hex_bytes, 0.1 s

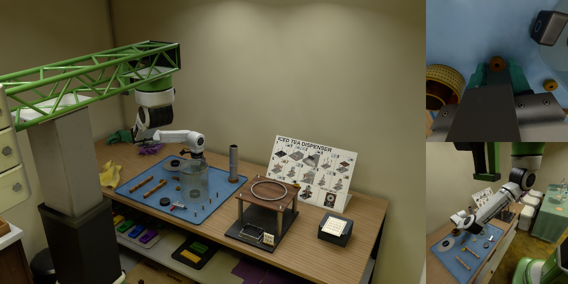R -104 1038 1785, 0 100 -1, -21 -1 -98, 43. Base. Camera 1073, -1 42 91, 100 2 0

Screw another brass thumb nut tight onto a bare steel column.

8018008358008008008B8800800800
